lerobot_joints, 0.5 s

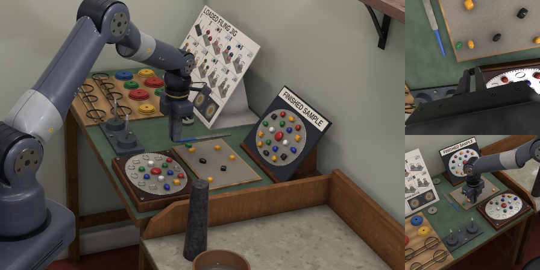R joints 14 55 63 0 62 21, 609 -140 70, 0 0 -100, -58 -81 0, 14. Torso joints 505. Camera -943 -818 972, 83 32 -47, 39 -92 7
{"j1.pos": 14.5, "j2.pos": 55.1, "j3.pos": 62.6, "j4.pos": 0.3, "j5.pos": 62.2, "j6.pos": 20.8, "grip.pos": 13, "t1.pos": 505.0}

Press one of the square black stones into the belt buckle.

{"j1.pos": 16.2, "j2.pos": 45.0, "j3.pos": 82.0, "j4.pos": 0.3, "j5.pos": 53.3, "j6.pos": 26.6, "grip.pos": 0, "t1.pos": 504.9}
